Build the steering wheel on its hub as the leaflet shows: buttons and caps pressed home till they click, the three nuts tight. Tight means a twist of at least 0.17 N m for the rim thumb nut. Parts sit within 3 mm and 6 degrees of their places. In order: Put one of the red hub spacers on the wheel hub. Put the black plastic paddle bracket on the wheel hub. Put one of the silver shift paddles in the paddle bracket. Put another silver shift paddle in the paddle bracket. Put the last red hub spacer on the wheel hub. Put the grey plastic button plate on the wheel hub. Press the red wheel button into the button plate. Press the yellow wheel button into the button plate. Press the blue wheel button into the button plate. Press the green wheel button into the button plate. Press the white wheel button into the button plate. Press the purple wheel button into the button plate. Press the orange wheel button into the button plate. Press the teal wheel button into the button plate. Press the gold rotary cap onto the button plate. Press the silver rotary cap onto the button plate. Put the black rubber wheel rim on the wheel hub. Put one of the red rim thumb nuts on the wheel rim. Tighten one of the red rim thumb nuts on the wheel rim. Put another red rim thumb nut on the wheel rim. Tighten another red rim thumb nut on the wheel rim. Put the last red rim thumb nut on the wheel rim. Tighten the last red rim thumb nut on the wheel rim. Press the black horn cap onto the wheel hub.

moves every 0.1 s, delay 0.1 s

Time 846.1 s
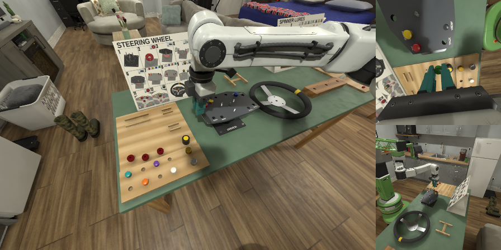C551 R512581333500600500539500408018e595523309

R547497530
R547499530e525500485
R547500530e522499486
R547500530e519500487
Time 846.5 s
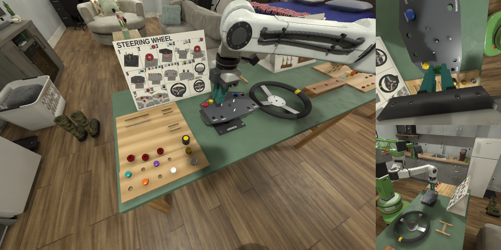C551 R532579346500600500539500408018e606524302

R547501530e514501490
R546501530e512502491
R543502528e510503492
R536509523e506507496
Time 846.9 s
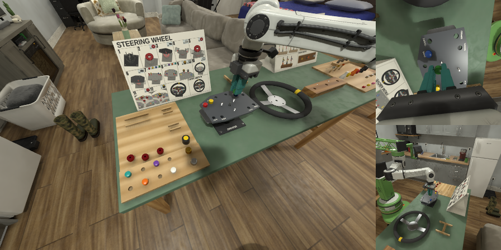C551 R551579358500600500539500408018e613524298

R525514516e503507498
R512514508
R504512502
R501507500
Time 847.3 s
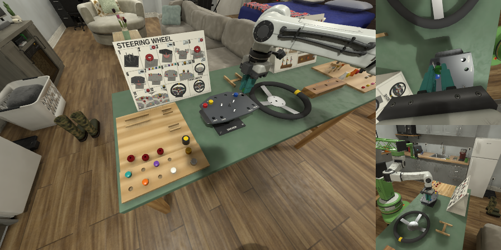C551 R562584365500600500539500408018e614527297

R500503500500501500500
hold
hold
R500500500
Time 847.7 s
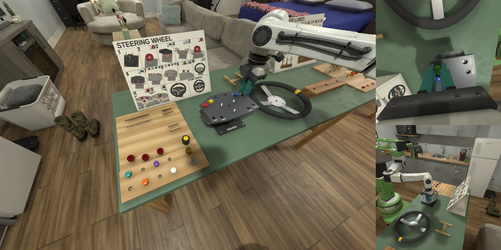C551 R563586366500600500538500408018e614528297

R500502500
R500504500
R500505499
R500505499
R500504500
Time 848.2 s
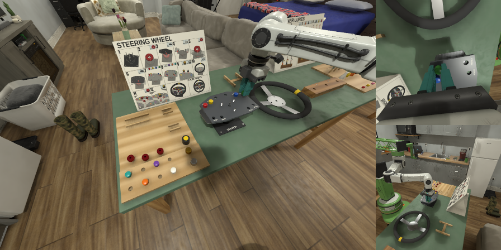C551 R563587366500600500538500408018e614529297

R500504500
R500504500
R500504500
R500503500
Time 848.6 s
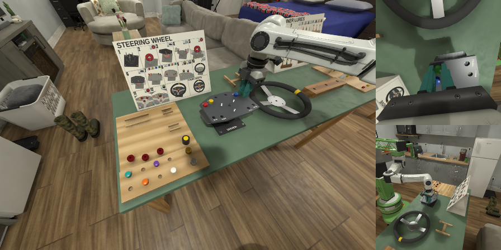C551 R563589366500600500538500408018e614530297

hold
hold
R500500499
R500499499500500500515
R500499500500500500512
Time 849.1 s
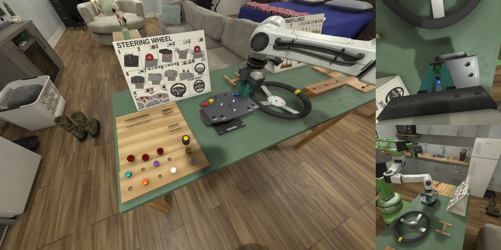C551 R563589366500600500538500408018e614531297

hold
hold
R500498499
R499491499
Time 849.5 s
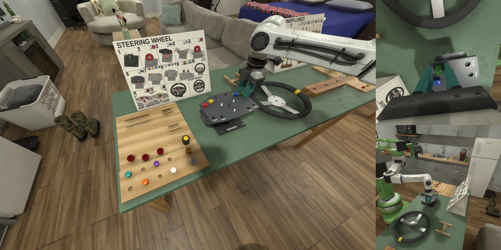C551 R563589366500600500538500408030e614530297

R497483497
R488479487
R478481476500500500505e503486497
R469489468
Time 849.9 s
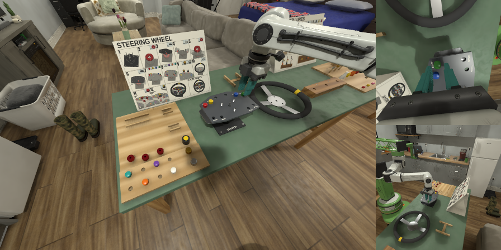C551 R561584363500600500538500408030e615528296

R465496463
R463500460
R463501459e495498504
R462502460
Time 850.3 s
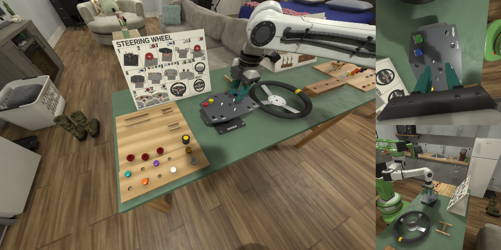C551 R547580349500600500538500408035e615525296

R462502460
R462502460
R463501460e483498512
R463504460
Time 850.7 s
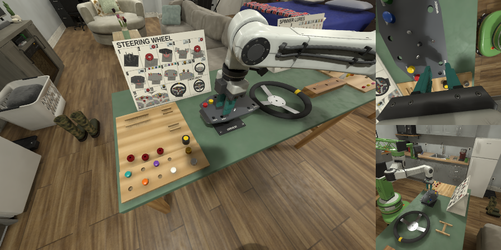C551 R531581332500600500538500407035e611525300

R463506460
R462508461
R463510461
R464513461e465506517
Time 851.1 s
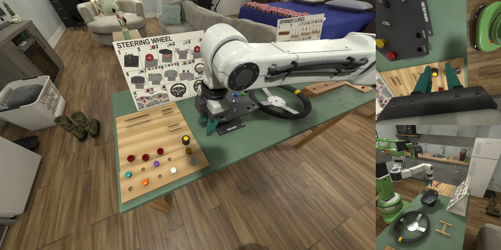C551 R515584315500600500538500407035e601527306

R464514462e462505517
R464515462
R465516462
R467516465
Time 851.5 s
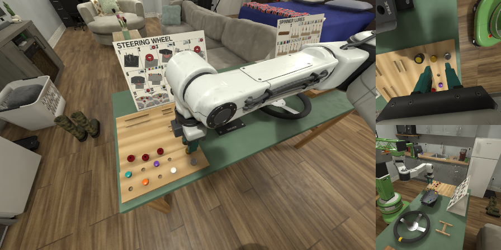C551 R500590299500600500538500408035e585530313

R472517470
R483516481
R493513492500499500500
R498509498
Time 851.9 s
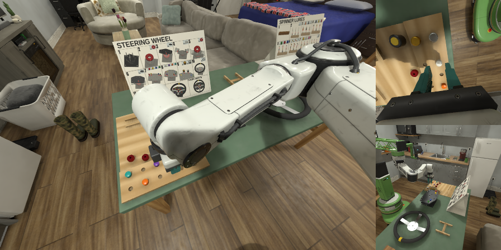C551 R489597287500600500538500408035e570535316

R499505499
hold
hold
hold
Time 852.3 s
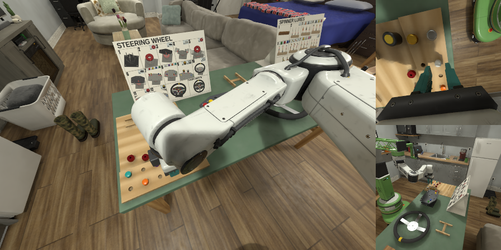C551 R488600286500600500539500408035e569537316

R500505500
R501511501
R501515501
R501516500
R500515500e500507499
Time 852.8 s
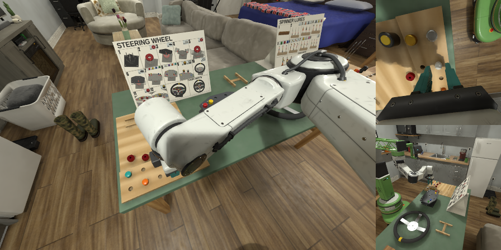C551 R488604287500600500539500408035e569540316

R500512500
hold
hold
hold
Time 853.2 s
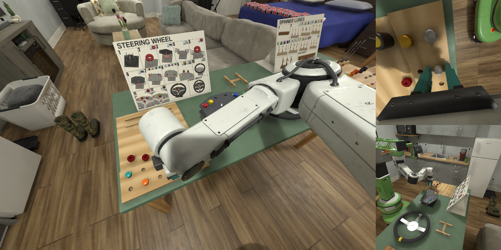C551 R488609287500600500539500408035e569543315

R500500500500500500478
hold
hold
hold
hold
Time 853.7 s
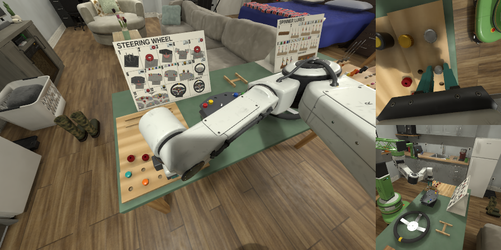C551 R488609287500600500539500408022e569543315

hold
R500495500
R500486500
R504475504500500500490
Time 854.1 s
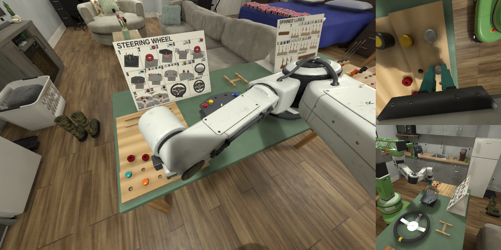C551 R488608287500600500539500408018e569542315

R511466512
R519465522
R526470532
R531476538e542480490
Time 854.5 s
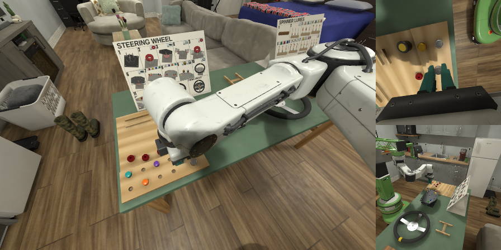C551 R494595293500600500539500408017e575534315

R533478540
R533478540
R533478540
R534480540e532487485
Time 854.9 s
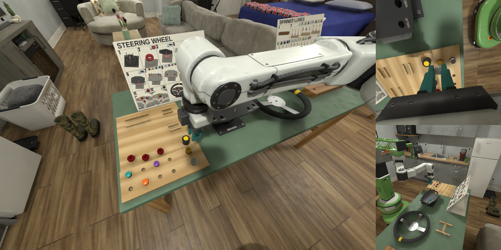C551 R507585310500600500539500408017e592527310

R534484541e529488485
R532493539
R528504533
R519512523
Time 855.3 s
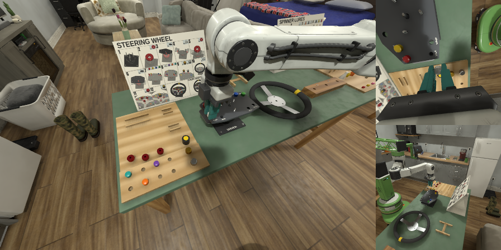C551 R521580326500600499539500408017e603523304

R510515512
R503513504
R501508500
hold
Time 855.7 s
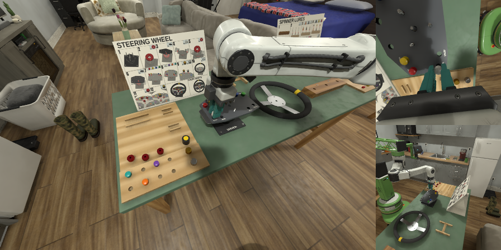C551 R525586331500600500539500408017e606527303

hold
hold
R499501500
R499503501
R500505501
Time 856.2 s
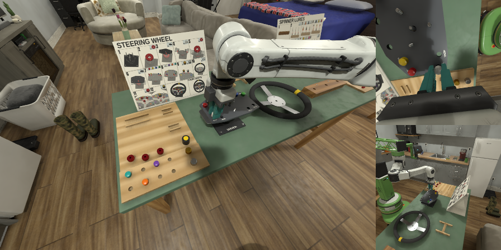C551 R525586331500600500539500408017e606528303

R500505500
R500505499
R500505499
R500504500
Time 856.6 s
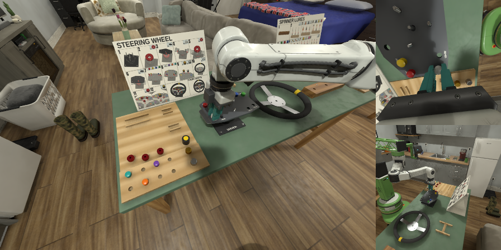C551 R525589331500600500539500408017e606529303

R500504500
R500504500
hold
hold
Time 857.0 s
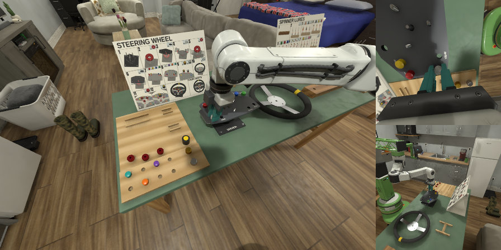C551 R525590331500600500539500408017e606530303

R500499500
R500498500500500501515
R500498500500500501512
hold
hold
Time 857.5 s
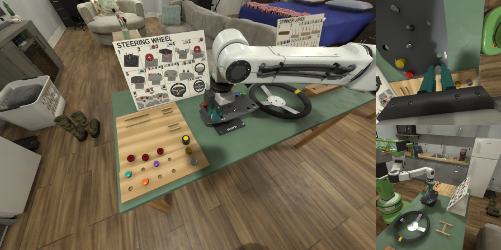C551 R525589331500600500539500408017e606530303

hold
hold
R500498500
R499491499
R497484497
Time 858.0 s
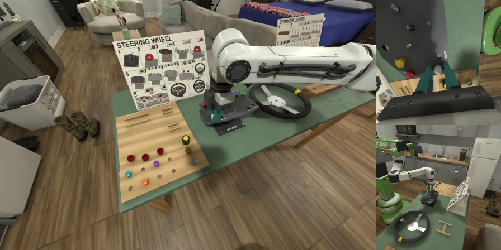C551 R525589331499600500539500408029e606530302

R485481489
R472485480500500500505e481487511
R462495472e473492515
R458505469e466500517
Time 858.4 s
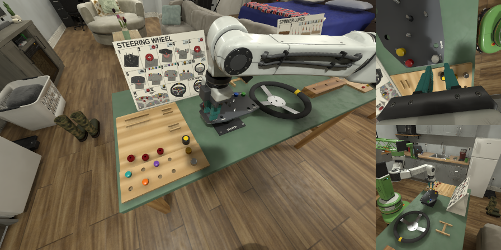C551 R519583327499600500539500408029e602526305

R456511467e463505517
R456512467e460506516
R457514468e458509515
R457514468e454509513
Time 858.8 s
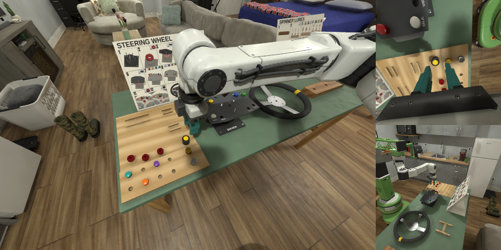C551 R501586314500600500539500408034e587526312

R457514468
R457514468
R460514470
R465515474
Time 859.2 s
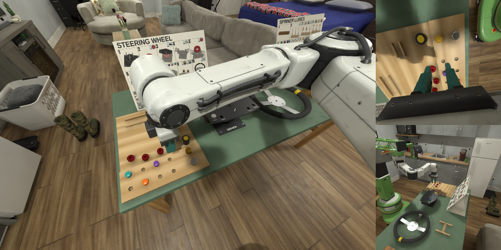C551 R485591302500600500539500408034e567531316

R478516484
R491514493e490505500
R498509498e499502500
R499504499
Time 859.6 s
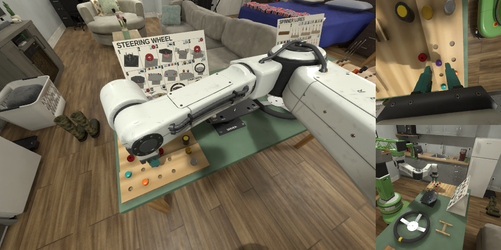C551 R473598293500600500539500408034e555535317

hold
hold
hold
R501505500
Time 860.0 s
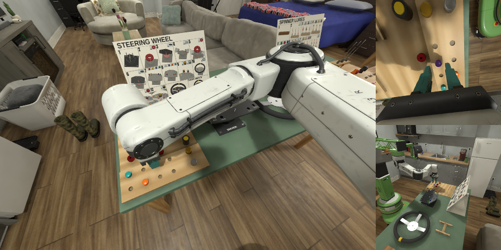C551 R472600293500600500539500408034e555536317

R501511500
R501516500
R500517500
R500515500
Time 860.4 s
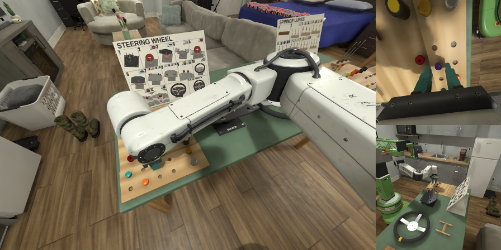C551 R473605293500600500539500408034e555538317

R501511500
R500506500
R500502500
hold
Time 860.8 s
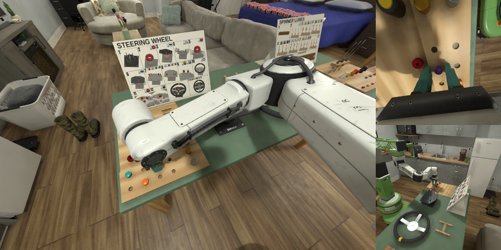C551 R473609293500600500539500408034e555542316

R501499500500500500478
hold
hold
hold
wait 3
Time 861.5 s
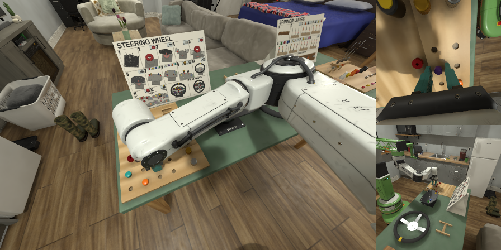C551 R473609293500600500539500408028e555542316

hold
R500498500
R500491500
R502481501
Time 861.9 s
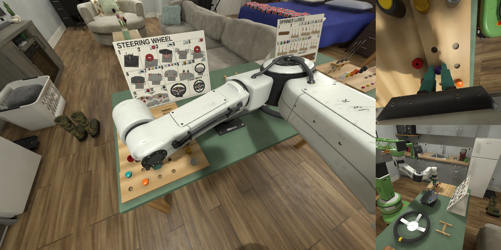C551 R473609293500600500539500408018e555542316

R510470507500500500490
R520464513e522475501
R531468520e535477499
R540475526e546481496
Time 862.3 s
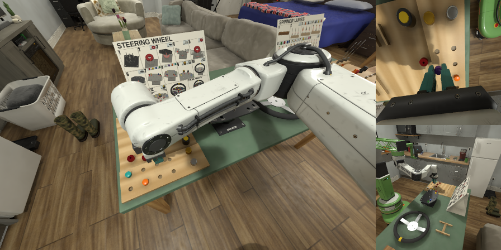C551 R477598295499600500539500408018e561535317

R545480529e551486493
R546480529
R545480530
R545481530
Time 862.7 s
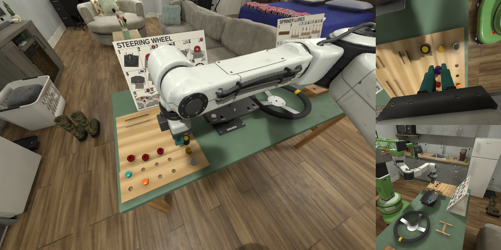C551 R492589305499600500539500408017e581528314

R546482530e543487482
R546485530
R546489531
R546495530
